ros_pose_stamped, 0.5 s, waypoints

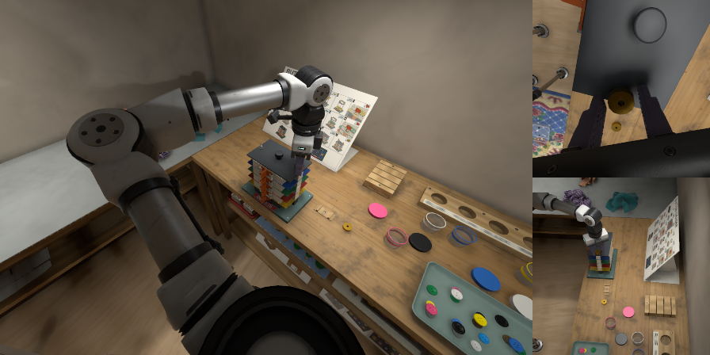R 679 -8 190, 0 0 -100, 100 -5 0, 37. Base. Head 10 47. Camera 248 13 594, 67 11 -73, 17 -99 0
pose: {position: {x: 0.6794, y: -0.0082, z: 0.1901}, orientation: {x: 0.725, y: 0.689, z: 0.000, w: 0.001}}
gripper: {position: 0.0366}
base: {forward: 0.0000, left: 0.0000, turn_left: 0.000}
head: {pan: 0.169, tilt: 0.822}

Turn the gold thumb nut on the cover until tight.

pose: {position: {x: 0.6794, y: -0.0081, z: 0.1900}, orientation: {x: 0.725, y: 0.689, z: 0.000, w: 0.001}}
gripper: {position: 0.0159}
head: {pan: 0.172, tilt: 0.821}
